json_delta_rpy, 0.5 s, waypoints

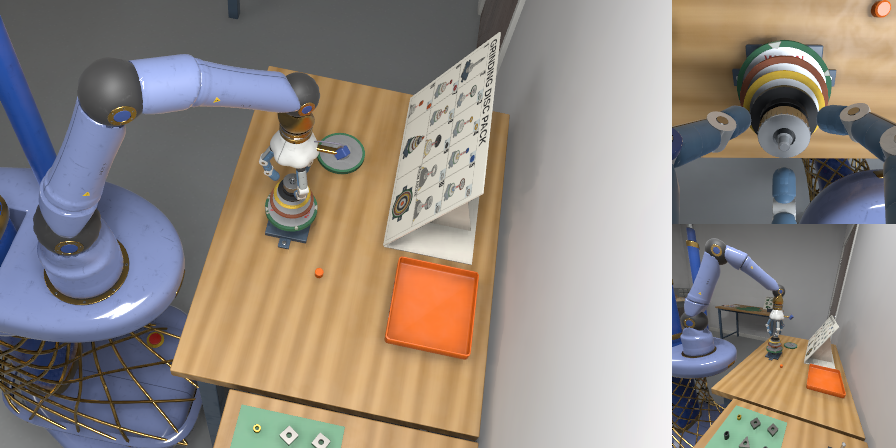R 411 238 161, 0 0 -100, -49 -87 0, 52, tips 0 -34 147, 30 17 147, -30 17 147. Base. Camera 559 -595 1402, -3 52 -86, 98 19 8

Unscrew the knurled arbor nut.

{"arm": {"position": {"x": -0.3, "y": -0.9, "z": -7.0}, "rotation": {"roll": -0.6, "pitch": -0.2, "yaw": -21.9}, "thumb": {"thumb_x": 0.0, "thumb_y": -0.1, "thumb_z": 0.0}, "index": {"index_x": -0.2, "index_y": -0.1, "index_z": 0.3}, "middle": {"middle_x": -0.2, "middle_y": -0.2, "middle_z": -0.1}}}
